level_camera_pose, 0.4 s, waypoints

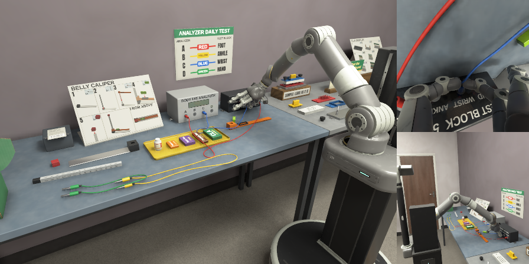R 286 570 1541, -50 82 27, -80 -31 -51, 1, tips 0 -15 157, 30 104 172, 0 9 159, -30 104 172. Base. Camera 604, 0 43 90, 100 1 0
R571643635450582527420469449001t500500500i500500500m500500500r500500500 B500500500

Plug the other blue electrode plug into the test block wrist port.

R571642635450582527421469448000t500518489i500493503m500472479r500493503
